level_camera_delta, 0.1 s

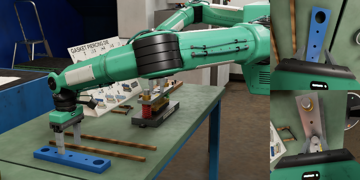R 80 395 1456, 0 100 0, 90 0 -43, 36. L -217 456 1038, 1 100 1, -47 1 -88, 70. Base. Camera 513, -1 26 96, 100 3 0

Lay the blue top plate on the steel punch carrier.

R500494500500500500506 L500509500499500500500
